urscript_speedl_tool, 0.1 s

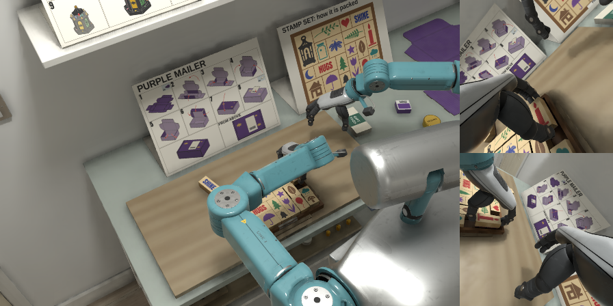R 237 1045 1000, 0 100 0, -95 0 32, 84, tips 15 -3 124, 21 96 125, 4 96 125. L 129 1116 885, -2 100 0, 48 1 -88, 59, tips 15 -7 124, 21 -81 125, 4 -81 125. Base. Camera 1182, -4 76 65, 100 5 0

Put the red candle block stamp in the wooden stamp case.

speedl(in_tool([0.000, 0.000, 0.000, 0.00, 0.00, 0.00]), a=5) # right
rq_move(33) # right
set_thumb([0.000, 0.000, 0.000]) # right
set_index([0.000, 0.000, 0.000]) # right
set_middle([0.000, 0.000, 0.000]) # right
speedl(in_tool([0.000, -0.001, 0.023, 0.00, 0.00, 0.00]), a=5) # left
rq_move(137) # left
set_thumb([-0.011, 0.000, 0.005]) # left
set_index([0.000, 0.000, 0.000]) # left
set_middle([0.000, 0.000, 0.000]) # left
set_base([0.000, 0.000, 0.00])
